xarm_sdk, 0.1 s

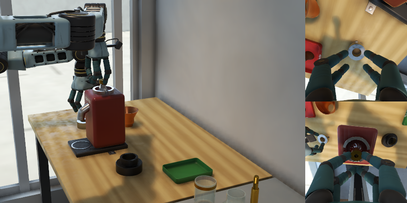R 523 -10 244, 0 0 -100, -6 -100 0, 17, tips 19 -16 130, 19 17 130, -19 5 127, -19 -4 127. L 556 185 78, 0 -1 -100, -96 -28 0, 33, tips 19 25 131, 19 -24 131, -19 -24 131, -19 24 131. Base. Camera -90 -1253 642, 53 78 -33, 83 -56 1
right.set_servo_cartesian([522.6, -10.5, 243.5, 179.8, 0.2, -3.3])
right.set_gripper_position(131)
right.move_thumb(18.7, -16.0, 130.3)
right.move_index(18.6, 17.4, 130.4)
right.move_middle(-18.6, 5.4, 127.2)
right.move_ring(-18.6, -4.5, 127.2)
left.set_servo_cartesian([555.9, 184.9, 77.9, 179.8, -0.3, -73.8])
left.set_gripper_position(249)
left.move_thumb(18.6, 24.6, 131.3)
left.move_index(18.6, -24.3, 130.9)
left.move_middle(-18.6, -24.3, 131.0)
left.move_ring(-18.6, 24.5, 131.2)
base.move(0.0, 0.0, 0.0)

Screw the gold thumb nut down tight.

right.set_servo_cartesian([527.1, -0.3, 243.9, 179.7, 0.2, -40.0])
right.set_gripper_position(17)
right.move_thumb(18.7, 8.8, 117.9)
right.move_index(18.6, -18.3, 109.0)
right.move_middle(-18.6, -19.9, 109.9)
right.move_ring(-18.6, 20.7, 109.8)
left.set_servo_cartesian([556.0, 184.8, 77.8, 179.8, -0.3, -73.8])
left.set_gripper_position(250)
left.move_thumb(18.6, 24.7, 131.4)
left.move_index(18.6, -23.8, 131.2)
left.move_middle(-18.6, -24.4, 130.9)
left.move_ring(-18.6, 25.1, 131.2)
base.move(0.0, 0.1, 0.0)
